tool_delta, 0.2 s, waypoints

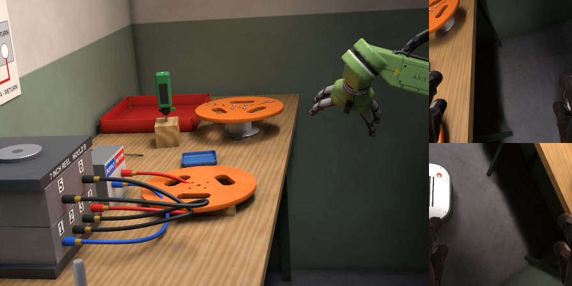R 588 401 1906, -52 82 -22, -77 -35 53, 126, tips 18 -74 147, 18 74 147, -18 74 147, -18 -74 147. L 280 433 1533, -3 66 75, 90 34 -26, 126, tips 18 74 147, 18 -74 147, -18 -74 147, -18 74 147. Base. Camera 617, -2 30 95, 100 7 0

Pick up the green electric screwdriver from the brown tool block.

R496504503500500500500 L500497504500500500500 B534482525
